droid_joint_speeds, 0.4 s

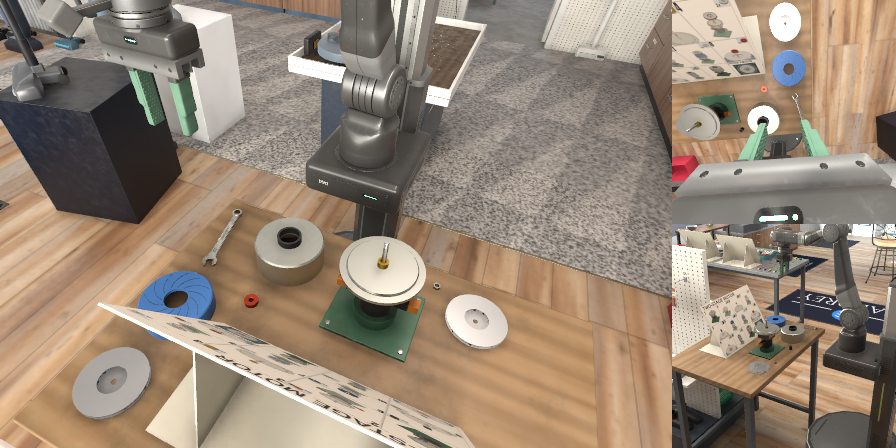R joints 6 25 67 0 88 -6, 547 -119 353, 0 0 -100, 0 -100 0, 48. Torso joints 453. Base. Camera 883 266 614, -67 -28 -69, -42 91 4

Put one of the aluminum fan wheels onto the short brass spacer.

[0.00, 0.00, 0.00, 0.00, 0.00, 0.00, 0.57, 0.000, -0.004, -0.062, -0.002]
